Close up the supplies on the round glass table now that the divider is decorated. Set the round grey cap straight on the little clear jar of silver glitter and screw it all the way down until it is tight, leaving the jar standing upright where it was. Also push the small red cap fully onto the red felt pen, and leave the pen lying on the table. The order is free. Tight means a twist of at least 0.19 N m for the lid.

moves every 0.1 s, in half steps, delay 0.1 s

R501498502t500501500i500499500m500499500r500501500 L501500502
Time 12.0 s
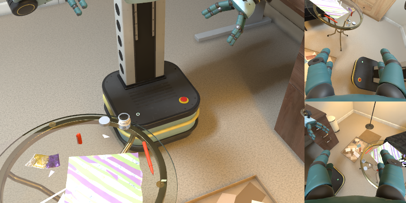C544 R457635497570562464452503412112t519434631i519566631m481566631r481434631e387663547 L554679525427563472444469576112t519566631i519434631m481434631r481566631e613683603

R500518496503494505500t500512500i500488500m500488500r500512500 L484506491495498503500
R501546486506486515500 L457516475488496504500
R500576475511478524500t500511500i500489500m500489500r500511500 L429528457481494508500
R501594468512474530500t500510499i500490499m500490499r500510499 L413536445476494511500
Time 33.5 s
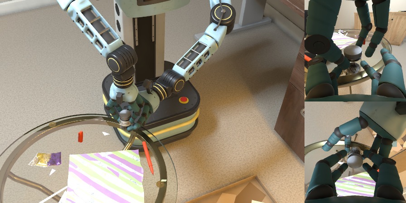C544 R476724468500600500598500481036t519474631i519526631m481526631r481474631e430630516 L476730469427517434433500575112t519566631i519434631m481469637r481521635e563691558

R502494499500416500500
R502494499500442500500
R501496502500470500500 L502500504
hold
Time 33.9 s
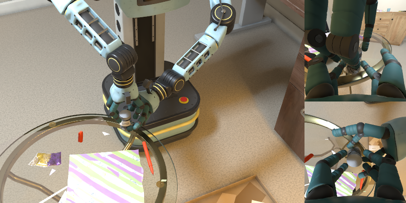C544 R476723468500600500594500533036t519474631i519526631m481526631r481474631e427633515 L475730469427517434433500575112t519566631i519434631m481469637r481521635e563691558

hold
hold
Rt500506500i500495500m500495500r500505500
hold
Rt500506500i500495500m500495500
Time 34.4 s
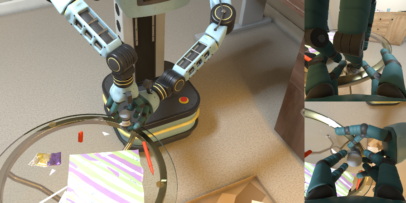C544 R476723468500600500592500538034t519475631i519525631m481526631r481474631e427633515 L476730469427517434433500575112t519566631i519434631m481469637r481521635e563691558

Rt500506500i500495500m500495500r500505500
Rt500506500i500495500m500495500r500505500
Rt500503500i500495500m500495500
Rt500500499i500495500m500495500r500505500
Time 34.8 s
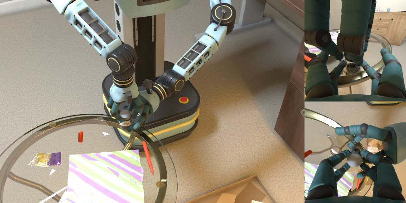C544 R476723468500600500592500538021t519482632i519519631m481519631r481480631e427633515 L476730469427517434433500575112t519566631i519434631m481469637r481521635e563691558

Ri500495500m500495500r500499500
Rt500503499i500498499m500499499r500501499
Rt500513496i500485494m500486494r500516494
Rt500523491i500473485m500473486r500531485
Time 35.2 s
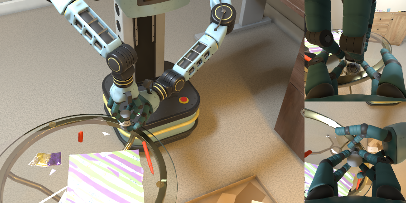C544 R476723468500600500592500538018t519482631i519516632m481516631r481481631e427633515 L476730469427517434433500575112t519566631i519434631m481469637r481521635e563691558

Ri500472485m500472486r500530485
Rt499517492i500475486m500475487r500525487
Ri500474486m500475486r500525487
Rt499518491i500471483m500472484r500528484
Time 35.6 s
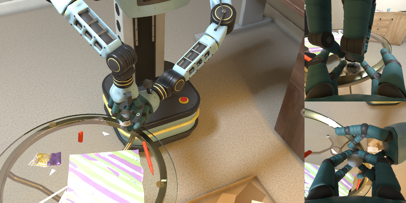C544 R476723468500600501592500538010t520487630i519513630m481513630r481486630e427633515 L476730469426517434433500575112t519566631i519434631m481469637r481521635e563691558

Rt499519490i500470482m500471483r500529483
hold
Rt499519490i500469481m500470482r500530482
R501496502t499519490m500469481
R501498502t499520490i500468480r500531482
R501500502t498521488i500466477m500467478r500533479
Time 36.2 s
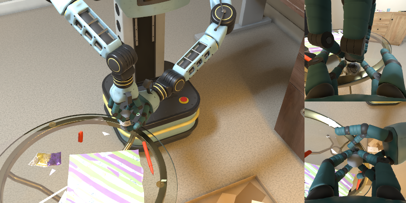C544 R476723468500600500592500538009t520488630i519513630m481513630r481486630e427633515 L476730469426517434433500575112t519566631i519434631m481469637r481521635e563691558

R501504502498504501500
R501506502500510500500t498521489i500466478
R501506502500520500500m500468479
R501508502500530500500
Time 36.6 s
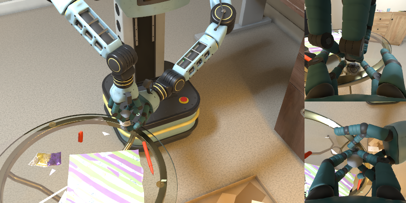C544 R476724468500600500594500535009t520488629i519512630m481512629r481486630e427633515 L476730469426517434433500575112t519566631i519434631m481469637r481521635e563691558

R501508502500536500500
R500506500500538500500
R498506501500538500500e504502498
R498506501500538500500
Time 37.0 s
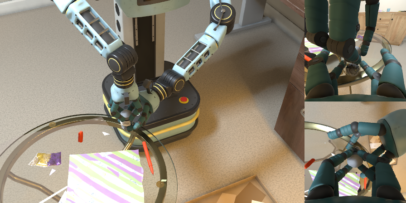C544 R477724468500600500599500516009t520488629i519513630m481513630r481486630e428632515 L476730469426517434434500575112t519566631i519434631m481469637r481519635e563691558

hold
R496506502501514502500
hold
hold
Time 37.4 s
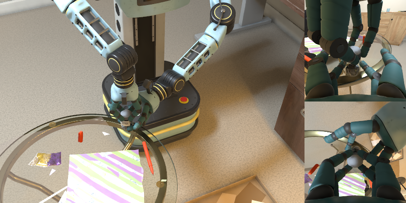C544 R477724468500600500600500503009t520488629i519513630m481513630r481487630e428632515 L475730469426517435434500575112t519566631i519434631m481469637r481519634e563691558

hold
R498502501t499511495i501482491m501482491r501518491
R501498502t500500499i500501500m500501500r500501500
Rt500498500i500502500m500502500r500498500
R501498502498502501500t500496500i500503500m500503500r500496500
Rt500490501i500510500m500509500r500489500
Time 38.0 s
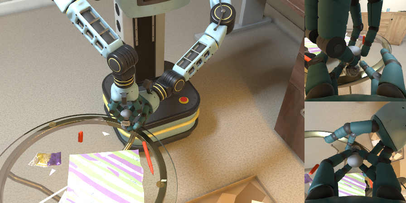C544 R477723468500600501600500502014t520485630i519515630m481516630r481484630e429632515 L475730469426517435434500575112t519566631i519434631m481469637r481519634e563691558

Rt499487501i500513501m500512501r500487501
Ri500514501m500511501r500487501
Rt499495501i500507501m500505501r500495501
Ri500501500r500499500
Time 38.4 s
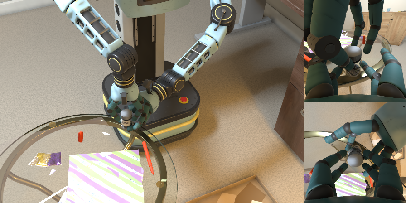C544 R477723468500600500600500501039t519473631i519528631m481527631r481472631e429632515 L476730469426517435434500575112t519566631i519434631m481470636r481519635e563691558

Rt500501500r500502500
hold
Ri500499500
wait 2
R501480502e489504501 Lt500488500i500512500m500520495r500489496
R501460502e478504505 L503498505
R500446500495500498500e474496512 L517494518t500489500i500511500m500519495
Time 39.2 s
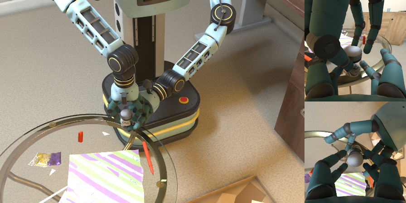C544 R477723468500600500600500501038t519473631i519527631m481527631r481473631e428632515 L476730469427517434433500575112t519564631i519436631m481471636r481519635e563691558

R499446494489500497500e476490515 L532488535t500489499i500510499m500516495r500489496
R499448485478500494500 L549482549501500502500t500490500i500511500m500514496
R498448479468500492500 L552476554m500479495r500525496
R497448474460500490500 L547474554504500507500m500475494r500529494
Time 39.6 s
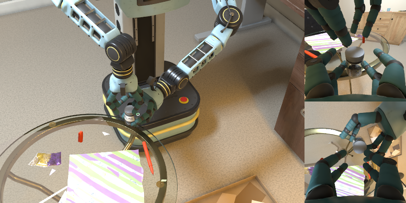C544 R477714467502600494600499502038t519473631i519527631m481527631r481473631e423630518 L480729473427518434433500574081t519548631i519450631m481474635r481522634e571697562

R496448472459500491500 L541470551508498514500m500473494r500532493
R497450474460500490500 L534466550513494525500m500490498r500511497
R498454476463500490500 L528462548520490532500m500501501r500499501
R498462480467500490500 L526460547524490537500r500494502
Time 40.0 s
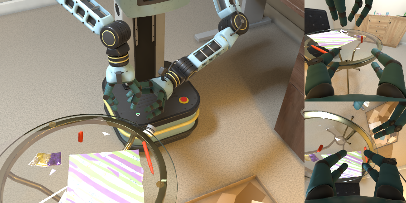C544 R476705461508595471600493503038t519473631i519527631m481527631r481473631e417626524 L488725481427516434432492573073t519545631i519455631m481450629r481551629e578710576

R499468485474500494500 L525458546525490539500r500495502
R501480490484500495500 L525458546525490539500
L523460547525488539500m500501500
L522460545523488538500m500501500
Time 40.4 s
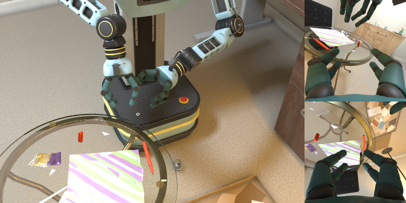C544 R476699457512589456599489504038t519473631i519527631m481527631r481473631e414624528 L493718489428511432433467566073t519545631i519455631m481455631r481545631e577720588

L521460543522490536500
L520466537520492532500
L516472530517492527500
L508482519
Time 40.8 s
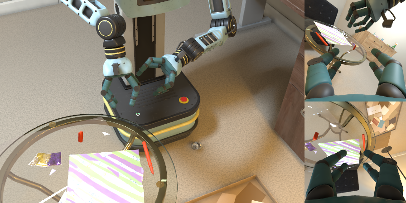C544 R476699457513588455599488504038t519473631i519527631m481527631r481473631e414624528 L497712496431506428438445556073t519545631i519455631m481456631r481544631e574726600

hold
hold
L501498502
hold
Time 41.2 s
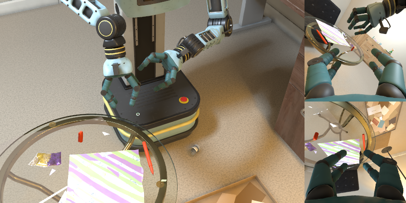C544 R476699457512588455599488504038t519473631i519527631m481527631r481473631e414624528 L498709498432504427441438551073t519545631i519455631m481456631r481544631e571727603

R499498503
hold
hold
R501498502 E506503
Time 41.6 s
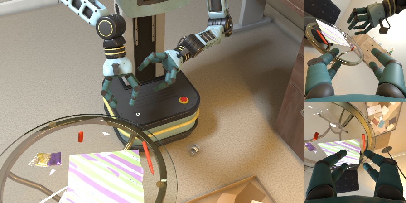C544 R476699457512588455599488504038t519473631i519527631m481527631r481473631e414624528 L498709498432504427441438552073t519545631i519455631m481456631r481544631e571727603

E528511
E560525
E594538
E619549
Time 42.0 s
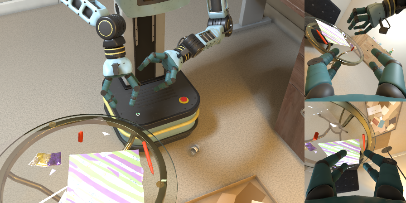C544 R476699457512588455599488504038t519473631i519527631m481527631r481473631e414624528 L498709498432504427441438552073t519545631i519455631m481456631r481544631e571727603

E629553
E621550
E596539
E560524
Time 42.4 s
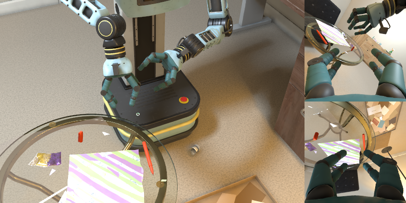C544 R476699457512588455599488504038t519473631i519527631m481527631r481473631e414624528 L498709498432504427441438552073t519545631i519455631m481456631r481544631e571727603

hold
hold
hold
hold
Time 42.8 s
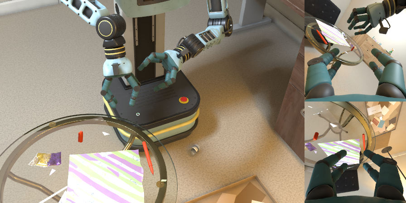C544 R476699457512588455599488504038t519473631i519527631m481527631r481473631e414624528 L498709498432504427441438552073t519545631i519455631m481456631r481544631e571727603

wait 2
R498476499t500504500i500495500m500495500r500505500 L521506513511496497500t500506500i500494500m500493500r500507500
R497456497 L540516525523492495500
R495438494t500504500m500495500 L562524536534488492500m500494500
R495434494t500504500i500495500m500495500r500504500 L573528542539484489500
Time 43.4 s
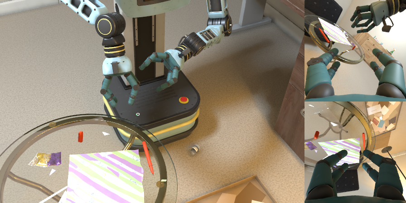C544 R476696457512588455599488504032t519476631i519524631m481524631r481476631e413624529 L501711500433509426439436547080t519549631i519452632m481452631r481548632e571728606

R494434494t500503499i500495499m500494498r500505499 L578532544542482488500
R495434494t500511497i500483495m500482494r500517495 L580536544542482488500t500501500
R495436494t500503500i500495499m500494499r500505499 L580546546543482489500
R496436492t500509498i500487496m500487496r500513496e501494504 L577554549543482489500
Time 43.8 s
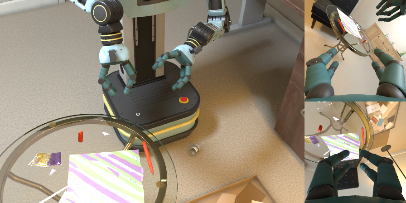C544 R475685455513588455599488504020t519481630i519517630m481517630r481483630e412622531 L514717507442531425432432525085t519551631i519450631m481449631r481551631e571729614

R496436492t500496502i500507503m500508503r500493503e501496504 L570562551544482487500i500499500
R494434494 L562566549544482487500
R494436494 L556570547544482487500
R494436494i500505501r500495501 L552574548544484487500
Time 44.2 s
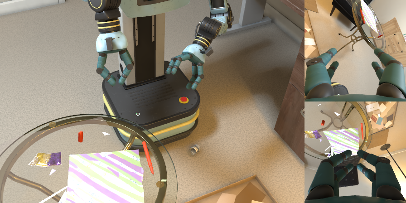C544 R474674454513588455599488504015t519483630i519514630m481514630r481485630e412621532 L526727516452553430426433500086t519551631i519449631m481449631r481551631e575729621

R495436494 L549580549544484487500e505498518
R495436494 L548586549544482487500e501498517
R496436492m500501500 L545592550544482487500e499498516
R495442494 L544596552543482489500e502498515
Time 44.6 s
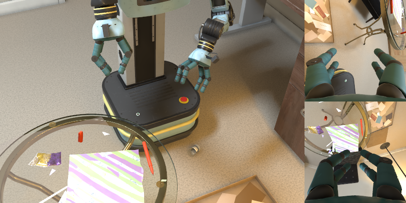C544 R473663453513588455599488504022t519481631i519519631m481519631r481481631e414619533 L535741524463573442422442476086t519551631i519449631m481449631r481551631e576728624

R497460497 L544598552543482489500e503498511
L544598554544482487500e502500507
L544596554544484487500e515496498
L544596552544484487500e530490491
